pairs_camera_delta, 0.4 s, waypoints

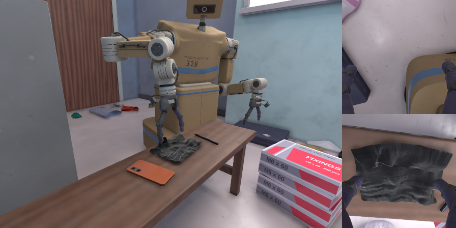R 4 72 679, 11 97 21, 61 -23 75, 111, tips 0 -65 146, 0 63 147. L 517 41 1147, -4 94 34, -85 15 -51, 126, tips 0 75 146, 0 -74 147. Camera 646, 1 -96 -29

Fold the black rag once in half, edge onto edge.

R: position x=+18 y=+21 z=-11 rotation rx=+4.2 ry=-2.0 rz=+4.8 grip=+1 index index_x=+0 index_y=+0 index_z=+0 | L: position x=+0 y=+0 z=+0
